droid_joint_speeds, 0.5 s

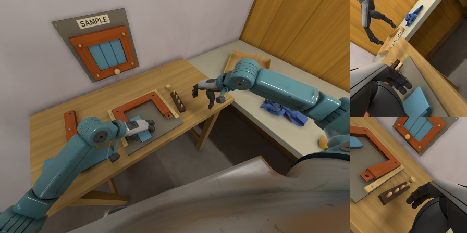R joints 32 63 -34 125 50 -66 29, 442 -267 974, 1 0 -100, 94 35 1, 75, tips 15 2 124, 21 91 125, 4 92 125. L joints 30 25 -47 113 45 -66 -21, 405 24 896, 16 -6 -99, -28 95 -10, 63, tips 14 -8 124, 21 -86 125, 4 -86 125. Torso joints 358. Base. Camera 119 -24 1403, 54 -19 -82, -33 -94 0

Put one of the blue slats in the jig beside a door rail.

[0.00, 0.00, 0.00, 0.00, 0.00, 0.00, 0.00, 0.21, 0.000, 0.000, 0.000, 0.000, 0.000, 0.000, 0.000, 0.000, 0.000, 0.22, -0.11, -0.02, -0.25, 0.29, -0.27, -0.02, 0.26, 0.000, -0.002, 0.000, 0.001, 0.004, 0.000, 0.000, 0.000, 0.000, 0.000, 0.000, 0.000, 0.000]
